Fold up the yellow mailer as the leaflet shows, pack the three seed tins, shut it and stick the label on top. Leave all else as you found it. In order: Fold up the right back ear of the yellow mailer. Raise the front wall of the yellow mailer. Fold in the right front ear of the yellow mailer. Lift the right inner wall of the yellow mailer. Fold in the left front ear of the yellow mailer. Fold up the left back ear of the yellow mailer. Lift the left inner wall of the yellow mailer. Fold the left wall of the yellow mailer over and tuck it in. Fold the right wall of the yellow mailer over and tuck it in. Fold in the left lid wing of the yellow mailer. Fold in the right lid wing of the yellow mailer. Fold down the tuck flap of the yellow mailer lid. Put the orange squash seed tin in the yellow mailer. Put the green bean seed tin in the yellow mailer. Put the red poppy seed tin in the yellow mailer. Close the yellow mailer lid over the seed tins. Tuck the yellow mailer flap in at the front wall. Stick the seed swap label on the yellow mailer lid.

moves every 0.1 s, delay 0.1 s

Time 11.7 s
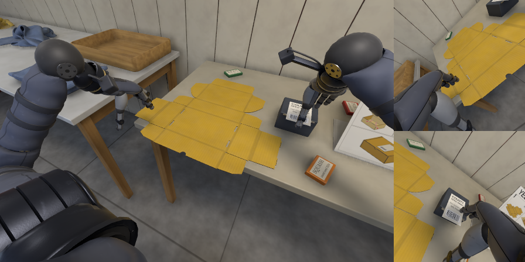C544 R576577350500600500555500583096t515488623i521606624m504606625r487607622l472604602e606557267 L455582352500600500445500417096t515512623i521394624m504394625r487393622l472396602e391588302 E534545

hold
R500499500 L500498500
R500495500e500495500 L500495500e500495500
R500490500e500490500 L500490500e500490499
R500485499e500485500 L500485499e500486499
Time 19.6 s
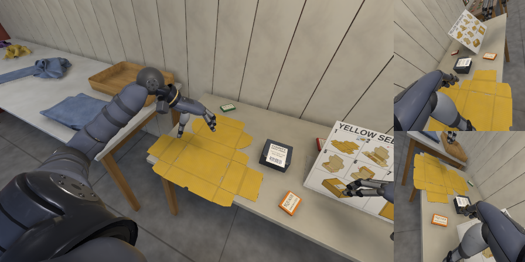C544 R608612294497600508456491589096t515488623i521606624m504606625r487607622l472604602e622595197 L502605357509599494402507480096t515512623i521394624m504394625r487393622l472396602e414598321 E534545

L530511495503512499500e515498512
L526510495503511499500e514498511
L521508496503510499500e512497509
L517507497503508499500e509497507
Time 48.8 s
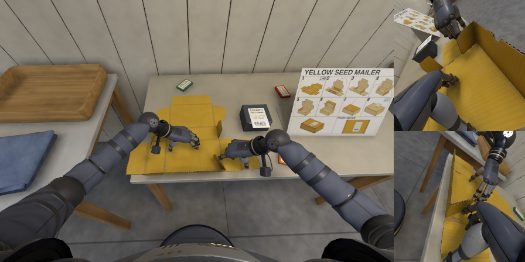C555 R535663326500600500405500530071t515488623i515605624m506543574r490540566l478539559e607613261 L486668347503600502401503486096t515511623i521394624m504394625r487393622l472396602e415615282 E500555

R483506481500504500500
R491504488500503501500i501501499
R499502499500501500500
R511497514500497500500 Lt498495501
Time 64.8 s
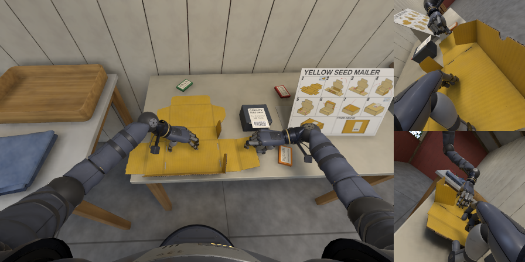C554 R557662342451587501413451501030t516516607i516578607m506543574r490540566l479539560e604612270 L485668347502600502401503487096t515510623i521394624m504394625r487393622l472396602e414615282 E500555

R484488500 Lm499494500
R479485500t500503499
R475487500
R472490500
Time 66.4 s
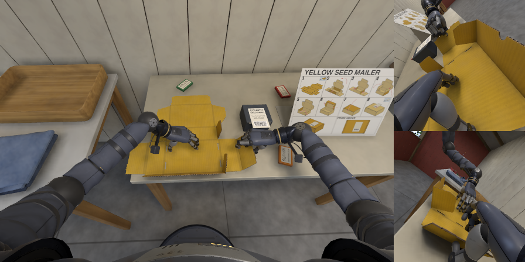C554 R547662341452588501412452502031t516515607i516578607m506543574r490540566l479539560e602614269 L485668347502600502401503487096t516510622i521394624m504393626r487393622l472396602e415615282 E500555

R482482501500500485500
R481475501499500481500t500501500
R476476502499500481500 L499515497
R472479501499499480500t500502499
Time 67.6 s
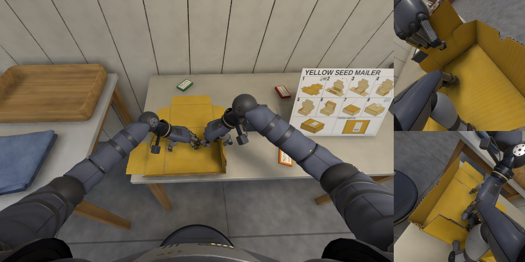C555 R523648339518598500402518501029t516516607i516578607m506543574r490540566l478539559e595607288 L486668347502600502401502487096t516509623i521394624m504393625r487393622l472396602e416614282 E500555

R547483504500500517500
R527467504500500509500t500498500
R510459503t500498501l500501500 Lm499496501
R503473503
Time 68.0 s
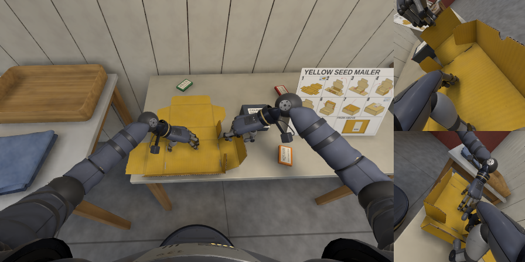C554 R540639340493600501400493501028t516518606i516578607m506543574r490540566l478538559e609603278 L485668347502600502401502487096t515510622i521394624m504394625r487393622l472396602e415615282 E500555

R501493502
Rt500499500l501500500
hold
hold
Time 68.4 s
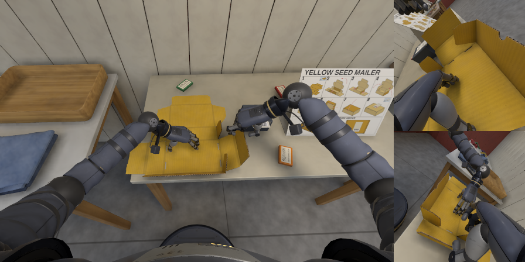C554 R541632340493600501400493502029t516516607i516578607m506543574r490540566l479539559e611601279 L485668347502600502401503487096t516510622i521394624m504393625r487393622l472396602e415615282 E500555

hold
hold
R500501503
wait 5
Rt500499502i500502503m500500501
Rt502495509i500508511m499501513r499500504l500499502
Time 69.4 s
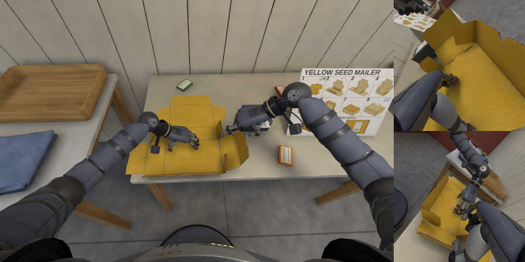C554 R541632341493600501400493502030t516516607i516578608m506543574r490540566l479539559e610601280 L485668347502600502401503487096t516510622i521394624m504393625r487393622l472396602e415615282 E500555

Rt502486515i502518516m498513534r499503528l502496514 Lt502498501
Rt500478514i503523512m498542546r497530552l498512540
Rt498478507i505517505m499554535r497561548l493544546 Lm499497501
Rt500486501m500546516r497561525l491563527 Lm499497500
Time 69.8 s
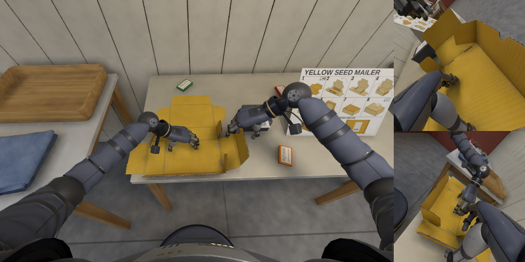C554 R541632341493600501400493502073t517497624i518602624m504569619r488554610l479541590e610601280 L485668347502600502401503487096t515510623i521394624m504394625r487393622l472396602e415615282 E500555

Rt499494499i502502500m500525502r501532504l494552502
Rm500511499r501514498l500521495
Rl500509495 Lt502498500
hold
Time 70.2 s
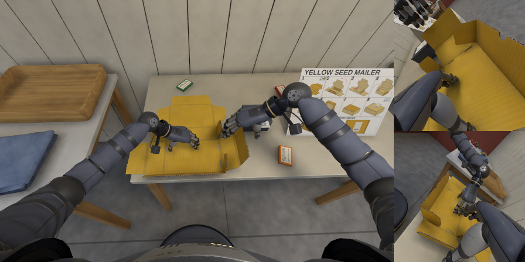C554 R541632341493600501400493502096t516488623i521605624m504605625r488604622l472600605e610601280 L485668347502600502401502487096t515510623i521394624m504394625r487393622l472396602e415615282 E500555

R497499499 L498507497
R489495493499501497500 L498487498m499497501
R480492489499501495500 L496467497498499502500t501500500
R472493490500501496500 L488457494500497501500t499503501m501502501
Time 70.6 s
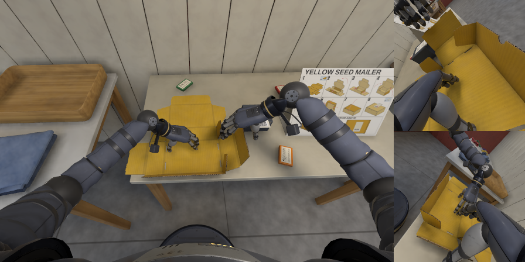C555 R537630337496600500400496502096t515488623i521605624m504606625r488607622l472601604e610600279 L485663345501600500401501487096t517508623i521394624m503390625r487393622l472396602e414614281 E500555

R466498494500501497500 L477462488500497500500t498504500m501503500
R462504499 L468470483499496500500
R460509503 L463475481499495500500t499501500
R461511504 L462477480499496500500
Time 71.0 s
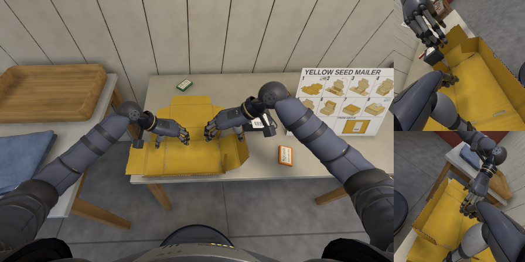C555 R522630336500600499400500503096t515488623i521605624m504606625r488607622l472601604e602603285 L474648339500600500402500481096t515512623i521394624m504393626r487393622l472396602e403609278 E500555

R468514503 L462480477500496500500
R480519501 L463488471500496500500
R489523500 L463494467499497500500
R492526500 L463496467499497500500
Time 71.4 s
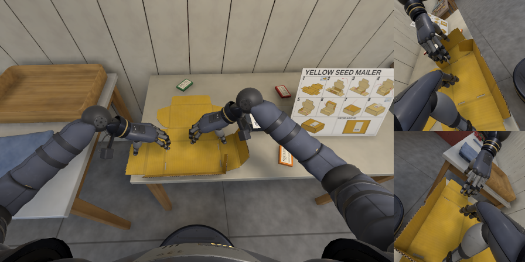C555 R510638337500600499400500503096t515488623i521605624m504606625r488607622l472601604e592607289 L457640328500600501403501475096t515512623i521394624m504393626r487393622l472396602e386602265 E500555

R493528500 L465497467500497500500
R494532500 L471500465499497500500
R496538500 L479503462499498501500
R498544500 L487505459500498501500
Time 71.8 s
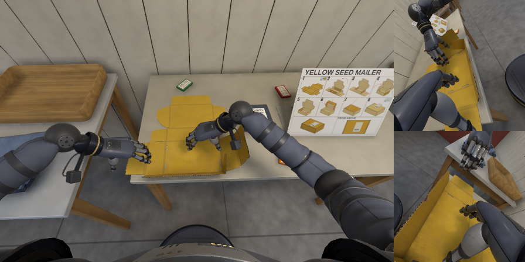C555 R507651337500600499400500503096t515488623i521605624m504606625r488607622l472601604e589611286 L443640312500600500405500470096t515512623i521394624m504393626r487393622l472396602e372588247 E500555

R500543499 L494506465
R501531499 L498504481
R500520500
R499517501 L500500501
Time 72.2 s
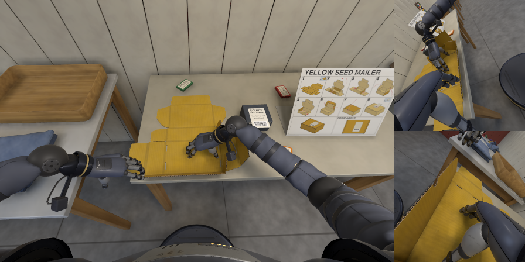C555 R507667337500600499400500503096t515488623i521605624m504606625r488607622l472601604e586615283 L440641300500600501405500469096t515512623i521394624m504393626r487393622l472396602e365572239 E500555

R501517500
Rm498503501
Rm498503502
Rt500502501m498504502
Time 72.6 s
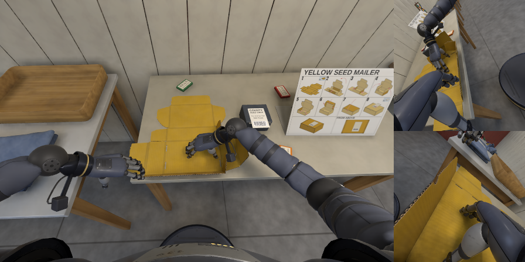C554 R506668338497600501400497503096t515486622i521605624m505604624r488607622l472601604e585616283 L440641301500600501405500469096t515512623i521394624m504393626r487393622l472396602e365572241 E500555

Rm497505502
hold
Rt499503501m496506502
Rm496507502 L499501504
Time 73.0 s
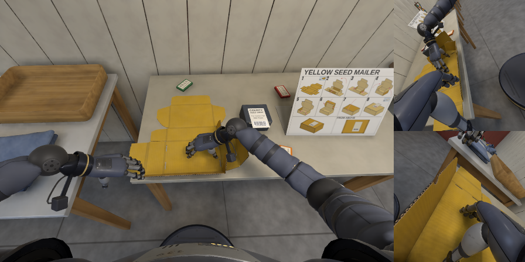C554 R506668338497600501400497503096t515487623i521605624m505604625r488607622l472601604e585616283 L440641301500600501405500469096t515512623i521394624m504393626r487393622l472396602e365572240 E500555

L499501505
Rt500503501m496507501
Rm496508500
hold
Rm495509500
Lm500502500
Li498500500m500519498r500511501l500502501
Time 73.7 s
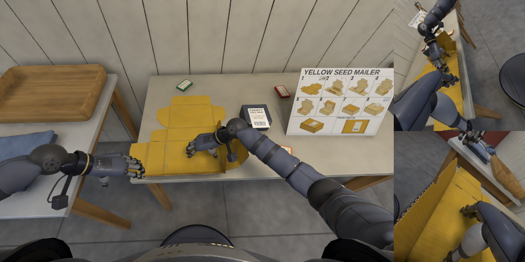C554 R506668338496600501400496503096t515488623i521605624m505604626r488607622l472601604e585616283 L440641302500600501405500469096t515512623i521394624m504393626r487393622l472396602e365573241 E500555

R501516500m495509499 Li496500500m501548484r500542494l502524507
Li495500500m502557459r502563467l506554496
Rm496508499 Lm502539454r503550448l507561468
Li498500500l505538455
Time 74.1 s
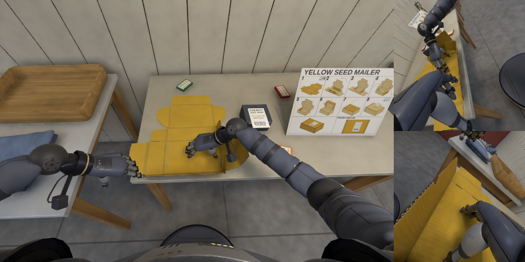C554 R506668338497600501400497503096t515487623i521605624m503609625r488607622l472601604e585616283 L440641301500600501405500469079t515512623i517394624m505442608r488438613l474424609e365573241 E500555

Rm498503500 Ll501511465
Rt499504501m498502501 Lm500500496l500500486
Rm499501501 Lr500499495l501500495
Rm499500501 L499512498499500499500l501499497
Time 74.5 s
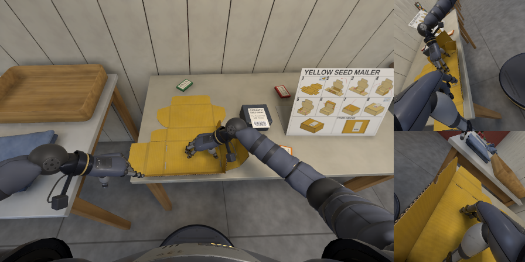C554 R506668338497600501400497503096t515487623i521605624m502611624r488607622l472601604e585616283 L440641301500600501405500469072t515512623i515395624m506456575r490460570l478462563e365573241 E500555

L498528492r500500498l501500498
Rt499505502m500499502 L499537493r500500499l500499499
Rm500498502 L502539500
Rt499506502m500497502l500503498 L504539509
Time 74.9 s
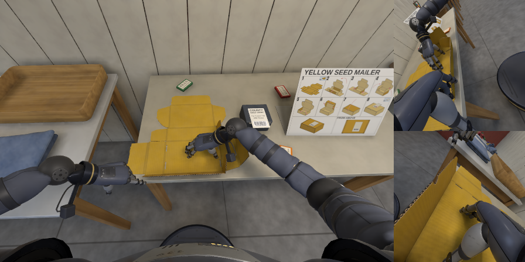C554 R506668338497600501400497503096t515487623i521605624m503610625r488607622l472601604e585616283 L440653298500600500405500469072t515512623i515394624m506456575r490460567l479461560e367577238 E500555

Rm500497502 L506539515
Rm500496502 L502525522
Rt499506502m500495502 L494504530
Rm500494502 L494492535500499500500
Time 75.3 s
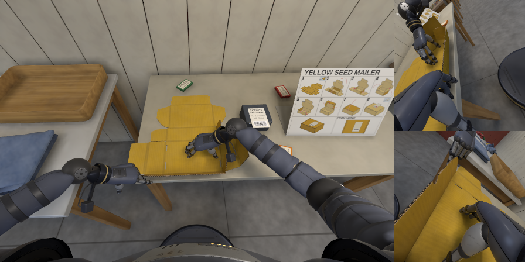C554 R506668338497600501400497504096t516487623i521605624m503610625r488607622l473601604e585616283 L441666305501600500405500469072t515512623i515394624m506456575r490460566l479461560e374593239 E500555

Rt498507502 L502490537499498500500
Rm500493502 L513492534499497500500
L522495530500496500500
Rm501492503 L529497521500496500500
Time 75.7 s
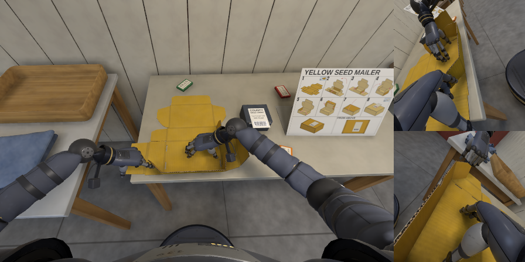C554 R506668338497600501400497504096t516486622i521605624m503609624r488607622l473601604e585616283 L444662320501600499406500466071t515512623i516396624m506456575r490460566l479461560e378599248 E500555

Rt498509503 L534499511500495500500i499498499
Rm501491503 L536502501500495500500
L535504491500495500500
Rm500490503 L529506485500495500500i500497499e514516490
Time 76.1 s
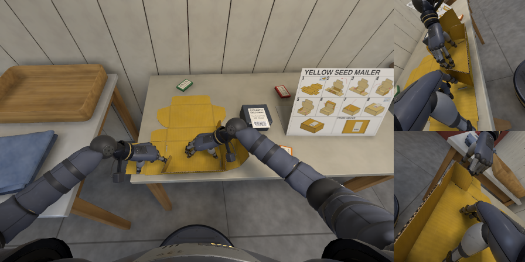C554 R506668338497600501400497504096t516486622i521605624m504609625r488607622l473601604e585616283 L457662323501600499408500460071t515512623i515396624m506456575r490460566l479461560e386607254 E500555

Rt498510503 L521508482500496500500i500497499
Rm501489503 L512507487500497500500
Rt498510503m501488503 L505504495
Rm501487503 L494499507500501500500
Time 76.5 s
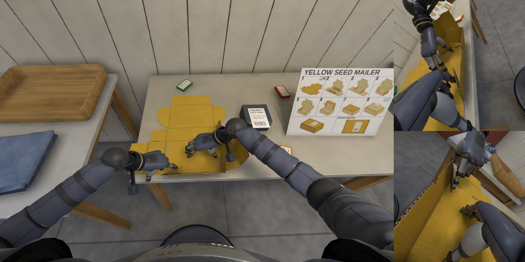C554 R506668338497600501400497504096t515487623i521605624m504610625r488607622l473601604e585616283 L467664316501600499411500454073t515512623i514393623m506456575r490460566l479461560e391612250 E500555

Rt497510503 L481493519500504500500i501500500
Rt497511503m501486503 L468492521500505500500
L460494515499505500500i501501501
Rm501485503 L459491509499506500500i500501501
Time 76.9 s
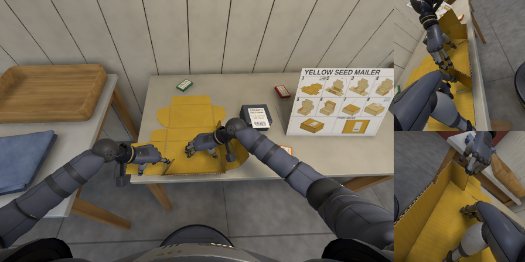C554 R506668338497600501400497504096t516487622i521605624m504609625r488607622l473601604e585616283 L459661321500600500409500458073t515512623i515393623m506456575r490460566l479461560e387608252 E500555

Rt497512503 L462486506500506500500
Rm501485503 L467479508500506500500
Rm501484503 L472471513499506500500
L482476514499504500500
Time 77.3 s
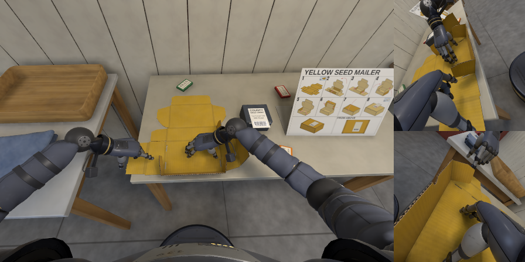C554 R506668338497600501400497504096t515486622i521605624m504609625r488607622l473601604e585616283 L441653325500600500405500468072t515512623i515394624m506456575r490460566l479461560e378598252 E500555

Rt497513503m501483503 L493490507
hold
Rt497514503m501482503
L500502502
Rt497515503m501481503
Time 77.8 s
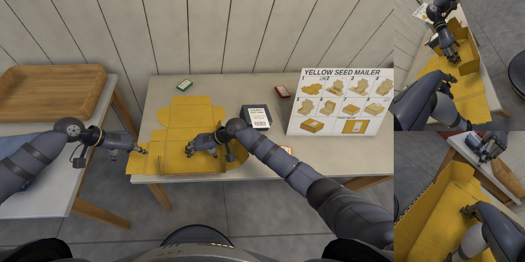C554 R506668338497600501400497504096t515486622i521605624m504609625r488607622l473602604e585616283 L437648327500600499405500470072t515512623i515394624m506456575r490460566l479461560e376594254 E500555

hold
Rt497515504m501480503 L500502503
Rt497515504
Rm501480503 L500502502
Rt498515504m501480503
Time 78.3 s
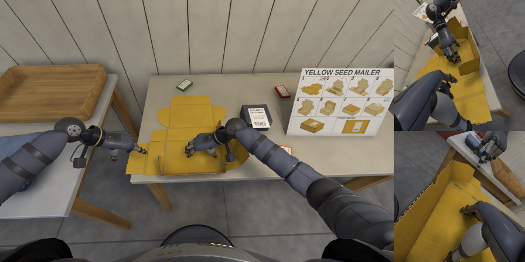C554 R506668338497600501400497504096t515487623i521605624m504608625r488607622l473602604e585616283 L437648327500600499405500470072t515512623i515394624m506456575r490460566l479461560e377594254 E500555

Rm501479503
hold
hold
Rt498515503m501478502
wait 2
Rm501478502
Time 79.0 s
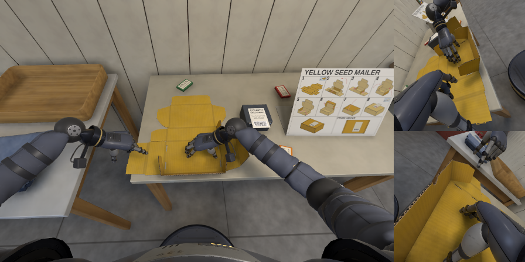C554 R506668338497600501400497504096t515487623i521605624m504608625r488607622l473602603e585616283 L437648327500600499405500470072t515512623i515394624m506456575r490460566l479461560e377594254 E500555

Rm501478502 L501501502
hold
hold
Rt499515504m501477503
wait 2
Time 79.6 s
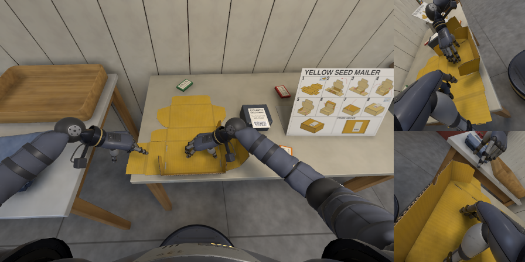C554 R505668338497600501400497504096t514488623i521605624m504607625r488607622l472602603e585616283 L438648327500600499405500470072t515512623i515394624m506456575r490460566l479461560e377594254 E500555

Rm501478502
hold
Rt500514503
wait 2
Rt500514503
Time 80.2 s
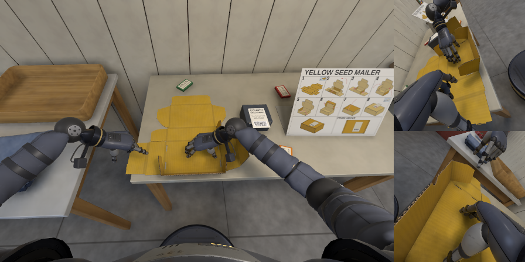C554 R506668338497600502400497504096t515488623i521605624m504606625r488607622l472603603e585616283 L438648327500600499405500470072t515512623i515394624m506456575r490460566l479461560e377594254 E500555

Rt500513503
hold
Rm501479502
hold
hold
Rm501480502
Rt500512503
hold
Rm500480502
hold
Rm500481502
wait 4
Rt501511503m501482503 L503503511502500500500t500495501i500511502
L507505521504499500500t500488501i500518498
L508506525505498500500t500488501i500516496
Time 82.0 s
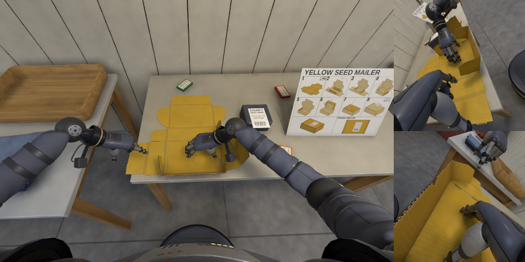C554 R506668339497600502400497503096t515488623i521605624m504605625r488607622l472603603e585616283 L438649328500600501405501470069t515511623i515397624m506456575r490460566l479461560e377595255 E500555

L508507525505498499500t500489498i500512487
L508507524504498499500t500490493i501510485
Rm500483502 L507507524504499500500t500487485i500504492
L507506524505499500500t500489486i500502497
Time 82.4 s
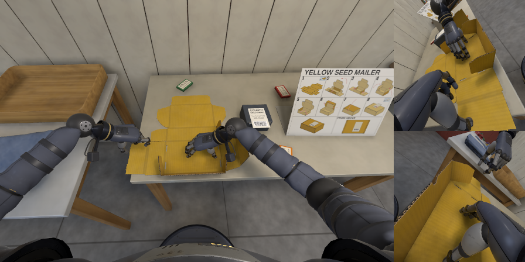C554 R506668339496600502400496504096t515489623i521605624m504606626r488607622l472603603e585616283 L441651339501600508406504467042t515495622i515419613m506456575r490460566l479461560e383601260 E500555

Rt501510503 L508506524505498500500t500490498i501507496m500500498r500500499l500500499
L508506524505498499500t500502501i501502497m500501500r500501500
L508508524504499499500t500500499i500501500r500501500
Rt501509503m500484502 L507514527500504498500t500501495i499497501m500500501
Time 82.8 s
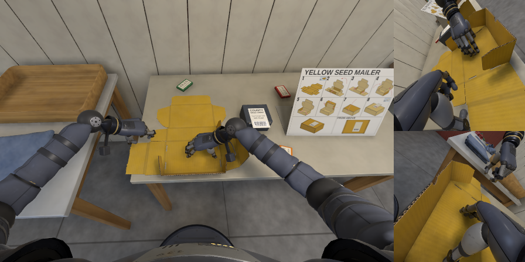C554 R505668338496600502400496503096t515489623i521605624m504605626r488607622l472603603e585616283 L445654349502599515406507466028t516483613i516425607m506456574r490460566l479461559e388604265 E500555

L507519529496510496500t500499495l500500501
L506522526493513495500i500499499r500499500
L506524522492514495500
Rm500485502 L505524519493512496500
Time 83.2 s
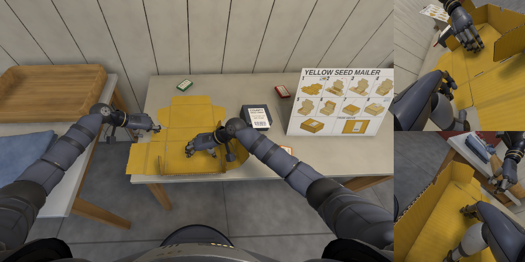C554 R505668338496600502400496503096t515488623i521605624m504605625r488607622l472603603e585616283 L448661360509599510403511477030t516484608i516422608m506456575r490460566l479461560e399607278 E500555

L505525511496507498500
L505524504
Rt501509502m500485502 L507515501
L509505502
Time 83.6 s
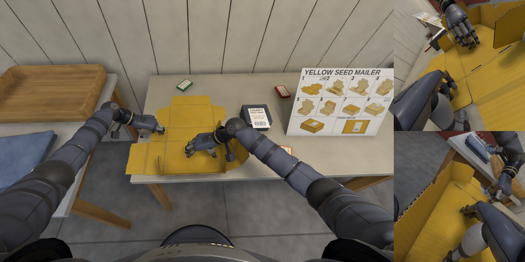C555 R505668338496600502400496503096t515488623i521605624m504606625r488607622l472603603e585616283 L450670364514599502402514488030t516484607i516422607m506456575r490460566l479461560e411606290 E500555

Rt501508502m500486502 L510504502
L509504502499500500500
hold
R506516498 L506505501t500498499
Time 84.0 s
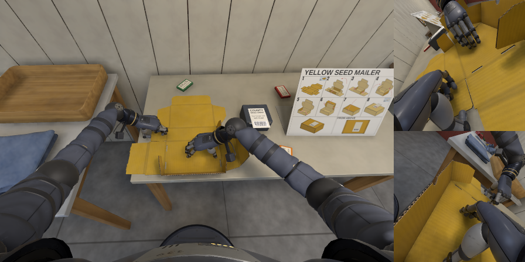C554 R506668339497600502400497503096t515488623i521605624m504605625r488607622l472603603e585616283 L453671365513599502402513488031t516486607i516422607m506456575r490460566l479461560e413607291 E500555

hold
Lt500497499
Rm501488503
Lt501496499
L505504501500500496500
L505502501500500492500
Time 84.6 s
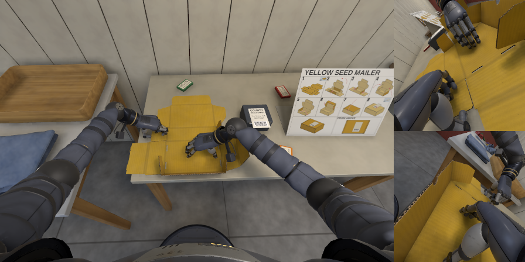C554 R506668339497600502400497503096t515488623i521605624m504605625r488607622l472603603e585616283 L453671365513599502402513488031t516485607i516422607m506456575r490460566l479461560e413607291 E500555

L505502501500500491500
Rm501488502 L504502500501500490500t500496498
L504500500501500488500
Rm500489502 L503497500501500487500t500496498
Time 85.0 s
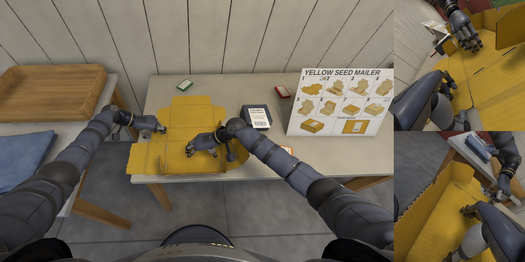C554 R506668339497600502400497504096t515488623i521605624m504606625r488607622l472603603e585616283 L453670365526596504404526489030t516484607i516422607m506456575r490460566l479461560e413608290 E500555

R505516498t501509502 L503493500501500486500
L504490501500500487500
R505516497t501508502 L506488501500500489500
Rt501507502m500490503 L509486501500501491500
